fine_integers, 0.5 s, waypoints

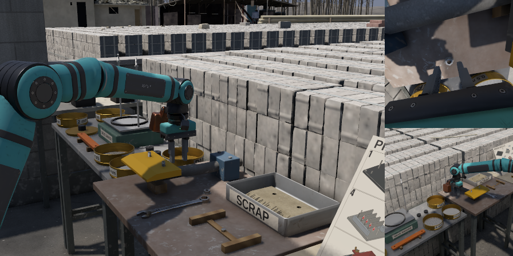R 781 430 52, 0 0 -100, -100 -9 0, 35. Camera 252 -833 511, 40 88 -25, 91 -42 -1
78146,42971,5151,23167,-21207,-54,3520

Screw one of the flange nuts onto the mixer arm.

78103,42977,1518,22808,-21613,-50,3520
